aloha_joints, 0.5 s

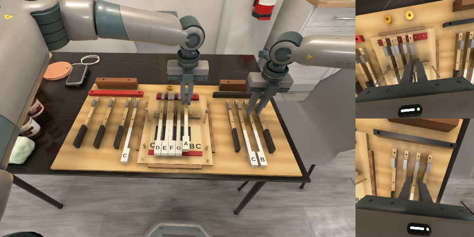R joints 99 48 -108 108 -88 77 -122, 581 -278 61, 0 0 -100, 1 -100 0, 23. L joints 100 13 -105 92 99 -76 78, 600 -14 89, 0 0 -100, 1 -100 0, 11. Torso joints 595. Base. Head 2 51. Camera 132 1 564, 62 2 -78, 4 -100 0
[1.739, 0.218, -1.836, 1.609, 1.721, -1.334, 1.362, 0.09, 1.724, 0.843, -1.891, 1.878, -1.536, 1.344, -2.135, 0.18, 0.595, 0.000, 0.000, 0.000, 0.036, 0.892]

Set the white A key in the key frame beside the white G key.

[1.707, 0.215, -1.849, 1.606, 1.691, -1.312, 1.367, 0.00, 1.677, 0.835, -1.902, 1.867, -1.577, 1.308, -2.128, 0.18, 0.595, 0.000, 0.000, 0.000, 0.036, 0.892]
